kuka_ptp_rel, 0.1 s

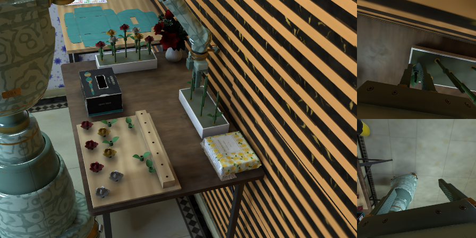R joints 63 67 -62 125 120 -118 95, 368 -298 283, 0 0 -100, 0 -100 0, 110. L joints 74 89 -128 63 139 -48 43, 199 702 88, 0 -2 -100, 96 -28 0, 22. Torso joints 401. Base. Camera 1339 -184 1040, -64 45 -62, 55 83 4

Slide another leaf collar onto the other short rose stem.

L: PTP_REL {A1 -0.06, A2 -0.04, A3 0.00, A4 -0.07, A5 0.10, A6 0.02, A7 -0.09}
L: GRIP(37.3)
